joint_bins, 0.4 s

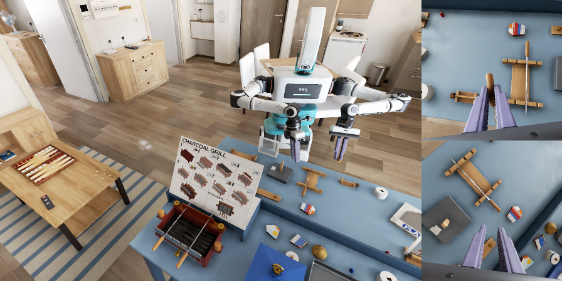R joints 96 30 -87 92 -92 79 -41, 544 -70 212, 24 21 -95, 93 21 29, 23. L joints 91 52 -90 127 -113 79 67, 470 169 171, 45 -8 -89, -17 -98 0, 13. Torso joints 391. Base. Camera 1422 -377 984, -78 -12 -61, -12 99 -3

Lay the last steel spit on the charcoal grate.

114 114 124 106 127 117 60 45 128 128 128 128 128 128 128 0 128 128 128 128
